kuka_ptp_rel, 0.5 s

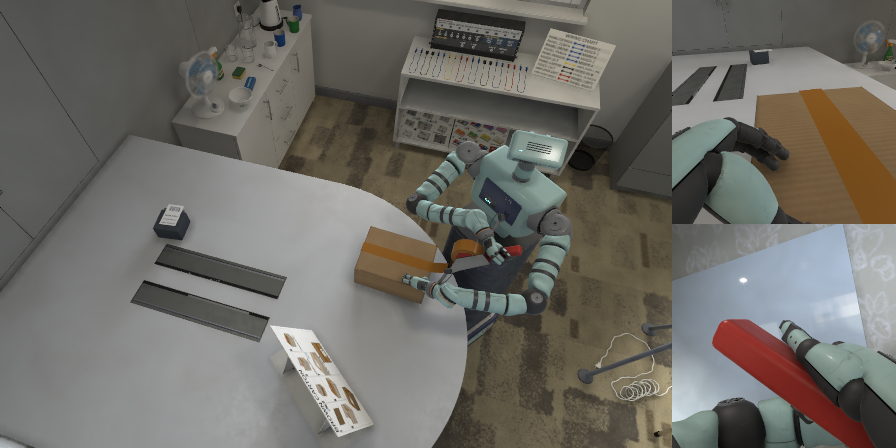R joints 70 11 -51 115 42 -54 116, 291 241 1385, -26 89 -37, 83 40 38, 0, tips 54 82 65, 18 34 67, 4 34 61. L joints 70 45 -65 80 136 -54 17, 504 26 1191, -42 -53 -74, -76 65 -3, 65, tips 13 -1 104, 18 -78 106, 3 -78 105. Torso joints 434. Base. Camera 1215 549 2758, -31 -48 -82, -82 57 -2

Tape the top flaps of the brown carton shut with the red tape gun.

R: PTP_REL {A1 -0.28, A2 0.57, A3 -0.02, A4 -0.07, A5 0.17, A6 0.76, A7 -0.61}
L: GRIP(67.2)
